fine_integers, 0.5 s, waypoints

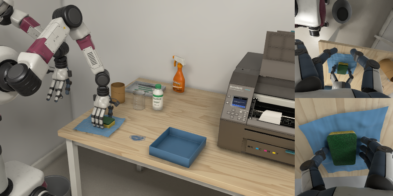R 498 -323 28, 0 0 -100, -100 0 0, 86, tips 0 -53 145, 23 51 147, 0 51 147, -23 51 147. L 469 -100 140, 0 0 -100, 99 11 0, 33, tips 0 26 145, 23 -100 131, 0 -25 147, -23 -100 131. Camera -677 -1152 807, 81 41 -42, 45 -89 2
49798,-32324,2776,22165,-22241,-14,8581,0,-5279,14493,2303,5073,14657,0,5073,14657,-2303,5073,14657,46920,-10002,14029,20976,23378,-16,3339,0,2645,14506,2303,-10045,13113,0,-2464,14650,-2303,-10044,13115

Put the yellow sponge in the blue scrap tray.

49774,-32323,2790,22170,-22258,9,6102,0,-3963,14493,2303,3785,14657,0,3785,14657,-2303,3785,14657,46886,-10000,14059,20975,23378,-13,3367,0,2746,14514,2303,-10336,12836,0,-2496,14678,-2303,-10336,12837
